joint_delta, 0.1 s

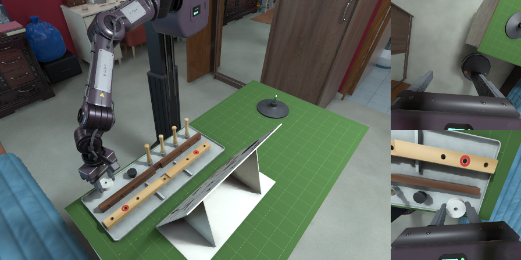R joints 68 89 -116 44 -51 32 56, 196 -774 68, 0 0 -100, 2 -100 0, 44. L joints 14 120 -2 123 -84 31 120, 338 403 361, 0 0 -100, 0 -100 0, 110. Torso joints 860. Base. Camera 711 -1063 761, -37 65 -67, 87 49 0

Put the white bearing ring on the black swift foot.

R536527543591452415497490 L500500500499500500499500 B500500500
